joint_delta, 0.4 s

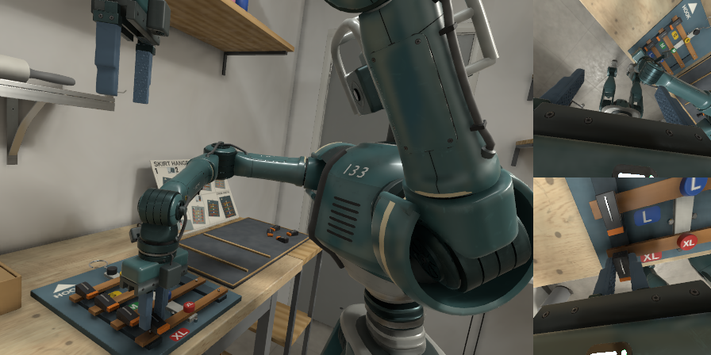R joints 91 12 -102 91 -90 78 114, 435 12 65, 0 1 -100, -57 -82 -1, 21. L joints 147 11 -129 61 -32 102 -144, 468 112 454, 0 0 -100, 0 -100 0, 110. Torso joints 457. Base. Camera 317 542 425, -11 -98 -15, -99 9 13

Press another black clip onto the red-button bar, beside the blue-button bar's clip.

R495500496495498498495491 B500500500
